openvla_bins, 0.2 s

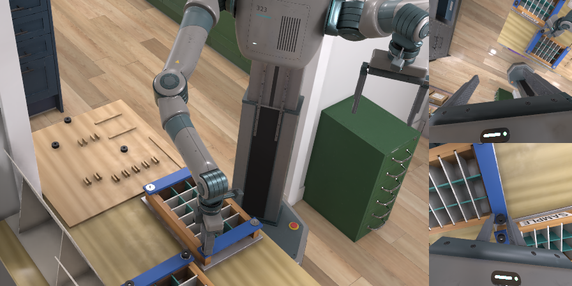R -25 308 1752, -7 76 65, 26 65 -72, 35. L 426 -74 1474, -7 76 65, -96 -24 17, 128. Base. Camera 2320, 7 -76 -65

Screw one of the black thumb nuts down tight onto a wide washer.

128 128 127 133 77 82 69 128 128 128 128 128 128 255 128 128 128
